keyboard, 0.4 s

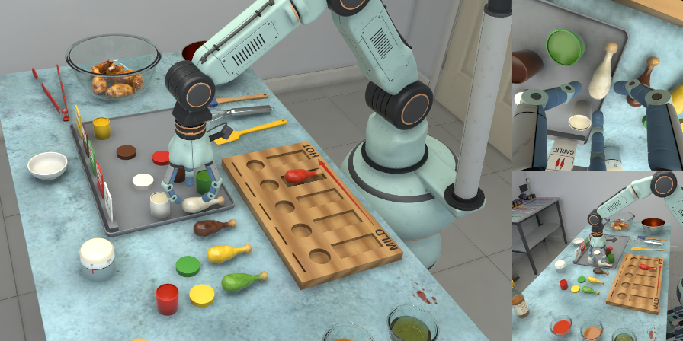R -80 815 980, 1 100 0, 17 0 -98, 50, tips 0 -33 146, 29 17 146, -29 17 146. Base. Camera 871, 4 61 79, 100 -7 0

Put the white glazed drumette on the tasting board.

> f21 x8 thumb 0 4 0 index -4 -2 0 middle 3 -2 0
